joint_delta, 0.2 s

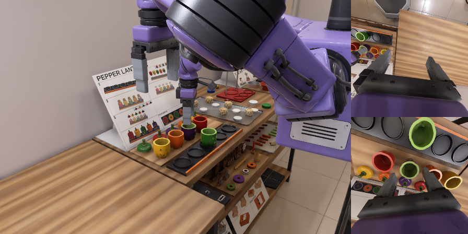R joints 106 27 61 98 -56 -79 67, 490 -80 900, 0 0 -100, -35 94 0, 70. L joints 162 60 44 120 -16 -115 78, 383 259 1153, 0 0 -100, 13 99 0, 94. Torso joints 758. Base. Camera 31 760 1341, 48 -77 -42, -86 -52 -2

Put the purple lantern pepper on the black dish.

R473489486486470531497500 L499500500499500500499500 B500500500
